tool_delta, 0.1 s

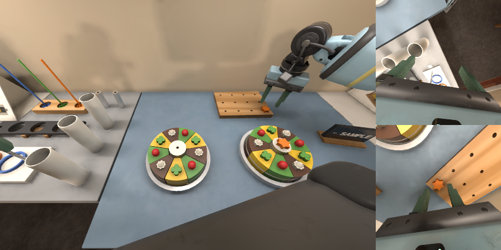R 323 317 387, -1 100 0, -88 -1 47, 44. L -363 190 68, 1 100 -1, -62 0 -78, 110. Base. Head -16 50. Camera 384, 0 77 64, 100 0 0

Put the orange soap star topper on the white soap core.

R500500502500500500500 L500500500
